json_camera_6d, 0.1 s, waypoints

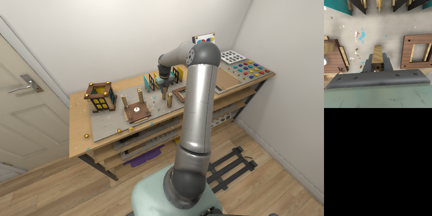R 16 -123 861, 0 65 76, 89 -35 30, 23. Base. Camera 674, 0 -65 -76
{"arm": {"position": [0.016, -0.123, 0.861], "rotation": [-0.456, -0.677, 0.578, 0.890, -0.345, 0.297], "gripper": 0.023}, "base": [0.000, 0.000, 0.000]}

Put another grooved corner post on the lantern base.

{"arm": {"position": [0.002, -0.159, 0.798], "rotation": [-0.612, -0.602, 0.513, 0.791, -0.465, 0.397], "gripper": 0.000}, "base": [0.000, 0.000, 0.000]}
